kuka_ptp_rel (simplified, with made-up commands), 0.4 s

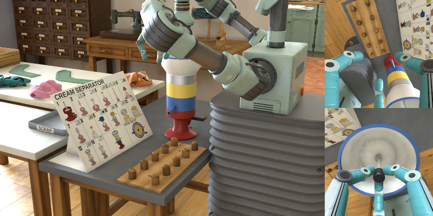R joints 122 12 -80 90 -107 133 1, 400 -3 368, 0 0 -100, -82 -58 0, 19, tips 0 -17 147, 15 9 146, -16 9 146. L joints 135 49 -94 105 -108 142 18, 372 258 381, 0 0 -100, 98 19 0, 67, tips 0 42 146, 36 -21 146, -36 -21 147. Torso joints 227. Base. Camera -325 1525 675, 45 -84 -32, -88 -47 0

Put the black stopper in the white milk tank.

R: PTP_REL {A1 4.07, A2 0.11, A3 -1.41, A4 -3.81, A5 1.33, A6 2.54, A7 -4.82}
R: GRIP(54.4)
R: SET_thumb({thumb_x 0.0, thumb_y -22.1, thumb_z 0.2})
R: SET_index({index_x 18.4, index_y 10.3, index_z 0.3})
R: SET_middle({middle_x -19.0, middle_y 11.0, middle_z 0.5})
L: PTP_REL {A1 0.04, A2 0.06, A3 0.09, A4 0.16, A5 0.05, A6 0.02, A7 0.13}
L: GRIP(67.7)
